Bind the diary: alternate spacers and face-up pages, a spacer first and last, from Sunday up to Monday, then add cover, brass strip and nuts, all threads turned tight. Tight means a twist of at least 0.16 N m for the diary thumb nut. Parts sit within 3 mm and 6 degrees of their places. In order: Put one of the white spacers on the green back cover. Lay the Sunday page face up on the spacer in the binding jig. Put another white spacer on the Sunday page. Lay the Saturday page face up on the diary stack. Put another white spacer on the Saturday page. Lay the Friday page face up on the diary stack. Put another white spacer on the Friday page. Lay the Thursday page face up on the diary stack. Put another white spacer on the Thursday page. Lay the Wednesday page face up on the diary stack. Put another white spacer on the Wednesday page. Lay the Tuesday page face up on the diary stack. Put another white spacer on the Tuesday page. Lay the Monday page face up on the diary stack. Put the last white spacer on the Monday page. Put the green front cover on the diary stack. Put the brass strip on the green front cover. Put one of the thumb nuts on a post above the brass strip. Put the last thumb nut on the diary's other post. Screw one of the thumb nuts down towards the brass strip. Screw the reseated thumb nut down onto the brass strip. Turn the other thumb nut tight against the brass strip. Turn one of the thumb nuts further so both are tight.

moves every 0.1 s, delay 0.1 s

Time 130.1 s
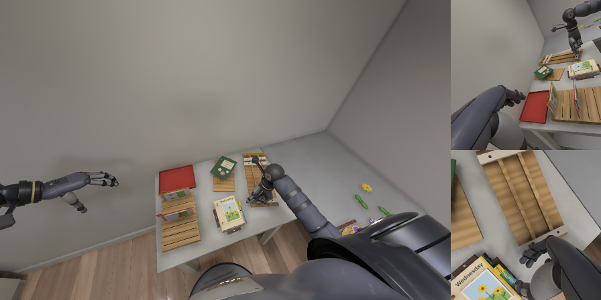C547 R533670328443574466561567543028t514525624i523568625m507569625r490541566l479540559e586627263 L393622309523597508436521426096t515512623i521394624m504394625r487393622l472396602e366568212

R509491503511478486500
R510493504512478487500
R511496504513478489500
R512498503514477491500
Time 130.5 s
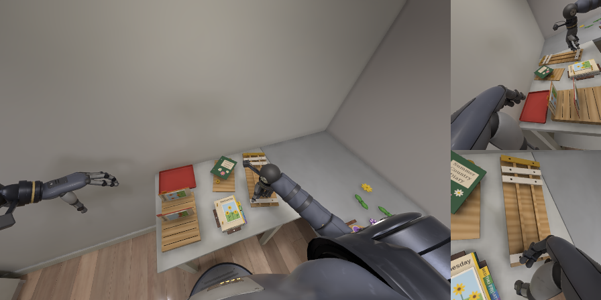C547 R538667330471589466553545572029t514525624i523568625m507569625r490541566l479540559e593623269 L393622309523597508436521426096t515512623i521394624m504394625r487393622l472396602e366568212

R513501503515477492500
R514504503515477494500
R516506503515477495500
R517507504515477496500e531475491
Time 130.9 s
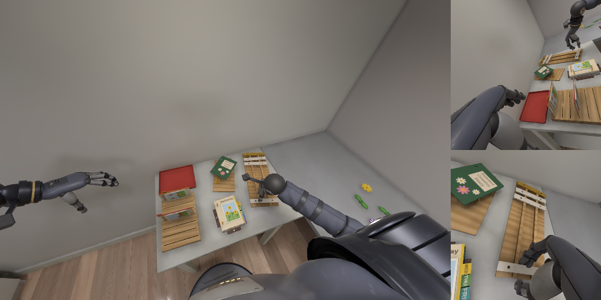C547 R544669332491598480527522594029t514525624i523568625m507569625r490541566l479540559e604616267 L393622309523597508436521426096t515512623i521394624m504394625r487393622l472396602e366568212

R516511504515478496500e527476492
R514516503513481497500
R508519501508488498500
R503520500l500499500
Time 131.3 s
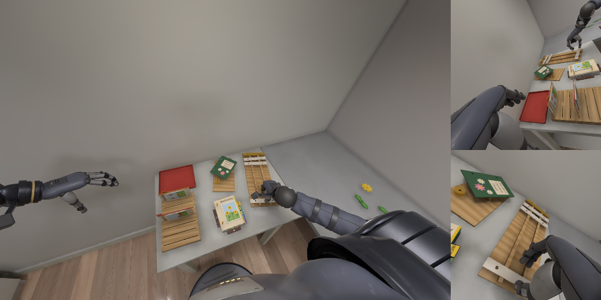C547 R551674334500600498498502600029t514525624i523568625m507569625r490541566l479540559e615606263 L393621309523597508436521426096t515512623i521394624m504394625r487393622l472396602e366568212

R500513500
hold
R500500500500500500500
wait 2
R500506500
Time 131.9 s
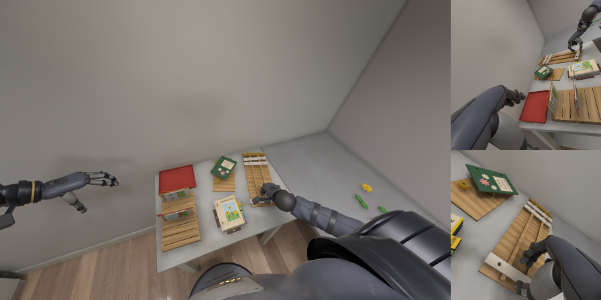C547 R551678334500600500496500600029t514525624i523568625m507569625r490540566l479539559e614607262 L393622309523597508436521426096t515512623i521394624m504394625r487393622l472396602e366568212

R500513500500500501500
R500515500
R500514500
R499508500
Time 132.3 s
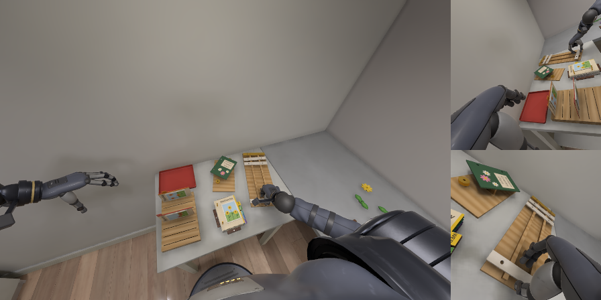C547 R551683334500600500496500600029t514525624i523568625m507569625r490540566l479539559e613609261 L393622309523597508436521426096t515512623i521394624m504394625r487393622l472396602e366568212

hold
hold
Rt501505500i500495500m500496500
Rm500490500
Rt500505500i500494500m500495500
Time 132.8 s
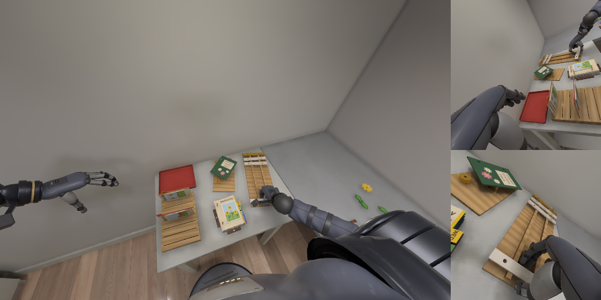C547 R551685334499600500496500600026t515526624i523567626m507568625r490540566l479539559e612610261 L393622309523597508436521426096t515512623i521394624m504394625r487393622l472396602e366568212

Rt500505500i500494500m499494500
Rt500502499i500499499m499498499
Rt501506498i500498499m500496498r500500498l500501499
Rt501507498m500497498r500500497l501500497
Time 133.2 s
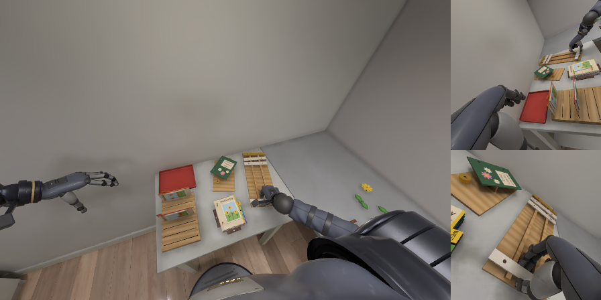C547 R551685334499600500496500600018t515528625i524562626m506562626r490540566l479539559e612610261 L393622309523597508436521426096t515512623i521394624m504394625r487393622l472396602e366568212

Ri500497499m500497499r500500497l501500497
Rr500500497l501500498
Ri499497499r500500497l500501498
hold
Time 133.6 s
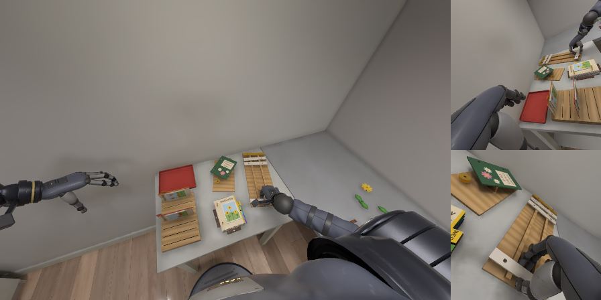C547 R551685334499600500496500600018t515529624i524562625m506562625r490540563l479539556e612610261 L393622309523597508436521426096t515512623i521394624m504394625r487393622l472396602e366568212

R500499500
R500491500r500501498l500501499
R499482499500499500500
R493477497500493500500
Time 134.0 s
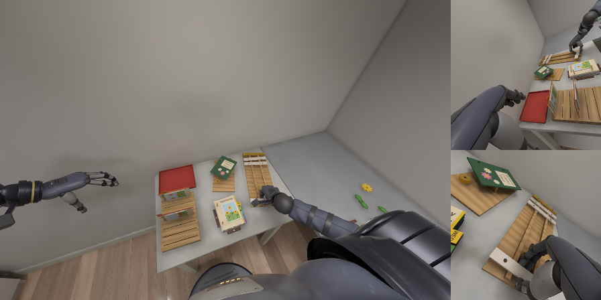C547 R551683334499600500496500600018t515529624i523562625m506562625r490541560l479540554e612609261 L393622309523597508436521426096t515512623i521394624m504394625r487393622l472396602e366568212

R486476495500487500500
R483477494500483500500
R481480494500482500500
R481483494500481500500e508484518
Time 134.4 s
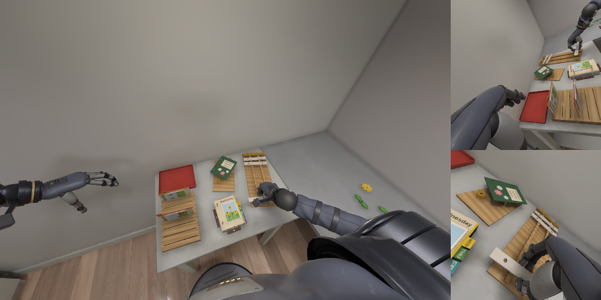C547 R546673332500600500480500598018t515529624i523562625m506562625r490541559l478541554e617604265 L393622309523597508436521426096t515512623i521394624m504394625r487393622l472396602e366568212

R481485493500481500500e507485518
R481488493500482501500
R481491493500482501500
R481493494500482500500
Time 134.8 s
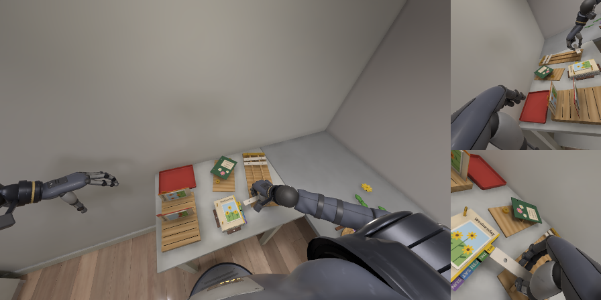C547 R538667329500600500454500589018t515529624i523562625m506562625r490541559l478541554e619598272 L393622309523597508436521426096t515512623i521394624m504394625r487393622l472396602e366568212

R481494494500482500500
R481497493500482500500
R481499493500481501500
R481500493500481501500t499507499
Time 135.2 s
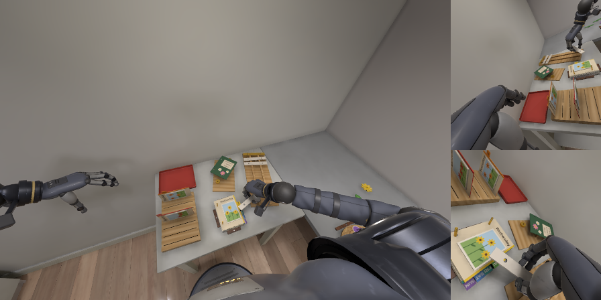C547 R530665326500600500432500573018t515529624i523562625m506562625r490541559l478541554e618597278 L393622309523597508436521426096t515512623i521394624m504394625r487393622l472396602e366568212

R481500494500482500500
R480500494499482500500
R480500493499482500500
R481500493500482500500
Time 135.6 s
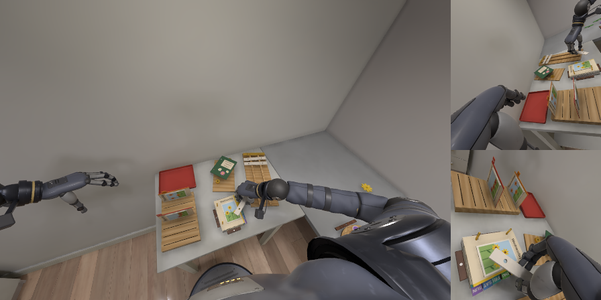C547 R521665324500600500414500552018t514529625i523562625m506562626r490541559l478541554e615597285 L393622309523597508436521426096t515512623i521394624m504394625r487393622l472396602e366568212

R482500493500482500500
R481500493500482501500
R481500493500482501500
R481500493500481500500
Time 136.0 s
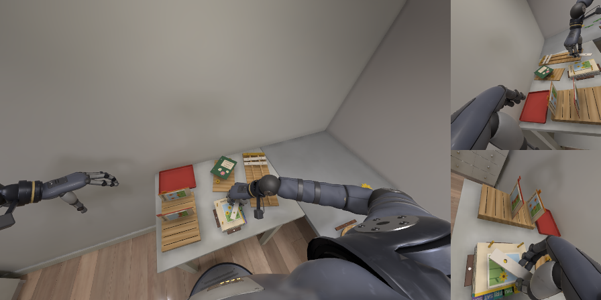C547 R513665321500600500404500527018t514529625i523562625m506562626r490541559l478541554e610598291 L393622309523597508436521426096t515512623i521394624m504394625r487393622l472396602e366568212

R481500494500481500500
R481500494500482500500
R481500493500482500500
R481500493500482500500t501507498m500496499
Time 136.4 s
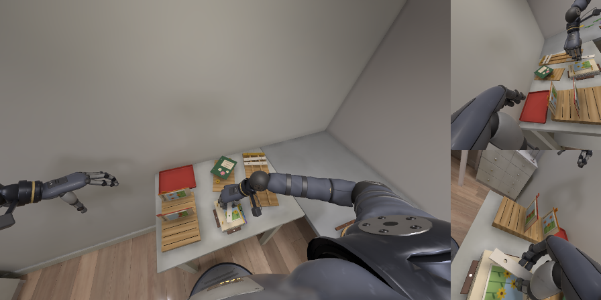C547 R505665318500600500400500500018t514529625i523562625m506562626r490541559l478541554e603600298 L393622309523597508436521426096t515512623i521394624m504394625r487393622l472396602e366568212

R481501494500482500500
R484506494500484500500
R487511495500488500500
R493515497500494500500
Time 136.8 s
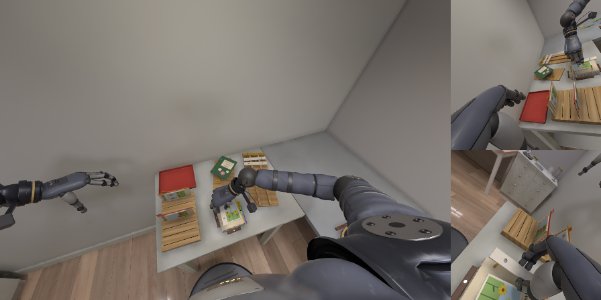C547 R497666315500600500404500474018t515529624i523562625m507562626r490541559l478541554e595603304 L393622309523597508436521426096t515512623i521394624m504394625r487393622l472396602e366568212

R498515499
R501510500
R501503500500500500500
hold
